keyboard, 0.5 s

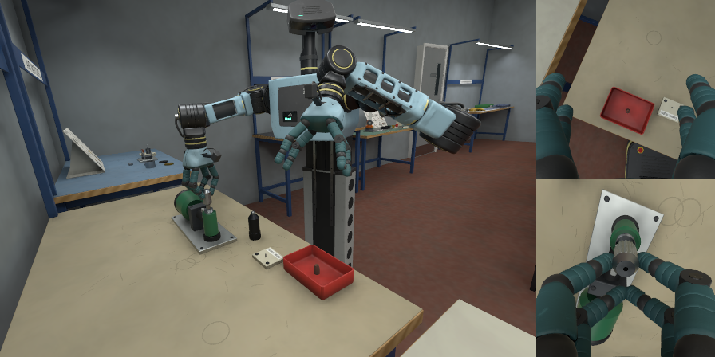R -210 240 736, 0 100 0, -58 0 -81, 17, tips 18 -17 131, 19 17 131, -19 6 127, -19 -6 127. L 80 118 505, -32 83 -46, -82 0 57, 112, tips 19 66 131, 19 -66 131, -19 -66 131, -19 66 131. Base. Camera 399, -2 27 96, 100 6 0

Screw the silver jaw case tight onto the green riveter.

R> d19 w4 e61 x15
